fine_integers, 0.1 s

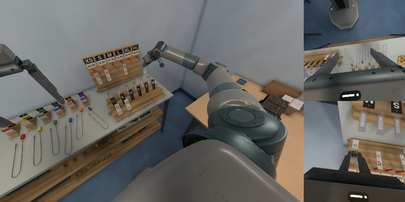R 788 -474 177, 70 0 -71, 0 100 0, 27. L 473 130 373, 0 0 -100, 0 100 0, 128. Base. Camera 118 -48 619, 53 -39 -75, -60 -80 0
78752,-47360,17710,1,23600,-24,2743,47285,12997,37268,2,-31392,-32,12800,0,0,0

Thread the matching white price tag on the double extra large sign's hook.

79626,-47353,17900,-2,23600,-23,2444,47279,13006,37272,2,-31392,-6,12800,-11,4,-1
